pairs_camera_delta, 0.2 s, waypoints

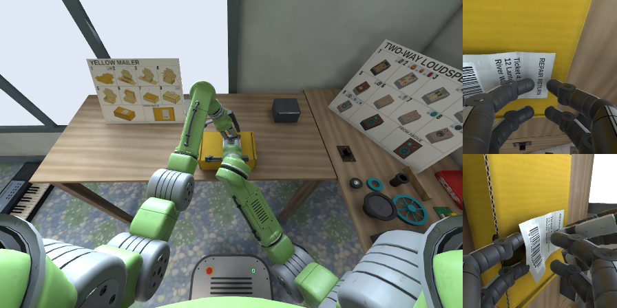R 2 -16 721, -1 -27 96, -2 -96 -27, 28, tips 19 -24 146, 18 19 147, -18 20 147, -18 -20 146. L 13 -87 775, 42 41 81, -6 -88 47, 13, tips 18 14 147, 18 -14 147, -18 -14 147, -18 14 147. Base. Head 0 55. Camera 689, 0 -57 -82

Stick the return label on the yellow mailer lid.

R: position x=+0 y=+3 z=+0 rotation rx=-0.2 ry=+0.0 rz=+0.0 grip=-13 thumb thumb_x=+0 thumb_y=+10 thumb_z=-3 index index_x=+0 index_y=-13 index_z=-5 middle middle_x=+0 middle_y=-13 middle_z=-5 ring ring_x=+0 ring_y=+11 ring_z=-3 | L: position x=+0 y=+4 z=+4 rotation rx=+0.0 ry=+0.2 rz=+0.0 grip=+2 thumb thumb_x=+0 thumb_y=-1 thumb_z=+0 index index_x=+0 index_y=-2 index_z=+2 middle middle_x=+0 middle_y=+1 middle_z=+1 ring ring_x=+0 ring_y=+0 ring_z=+1 | base forward=+0 left=+0 turn_left=+0.0
